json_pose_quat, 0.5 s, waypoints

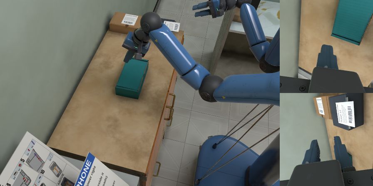R 459 -438 206, 90 1 -44, -44 0 -90, 30. L 686 1 231, 42 1 -91, -91 -2 -42, 0. Base. Camera 425 747 1040, 16 -58 -80, -96 -27 1
{"right": {"position": [0.459, -0.438, 0.206], "rotation": [0.376, -0.602, 0.598, -0.372], "gripper": 0.030}, "left": {"position": [0.686, 0.001, 0.231], "rotation": [0.153, -0.699, 0.682, -0.149], "gripper": 0.000}, "base": [0.000, 0.000, 0.000]}

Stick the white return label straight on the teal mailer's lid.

{"right": {"position": [0.468, -0.441, 0.120], "rotation": [0.405, -0.590, 0.576, -0.396]}, "left": {"position": [0.687, 0.001, 0.158]}}
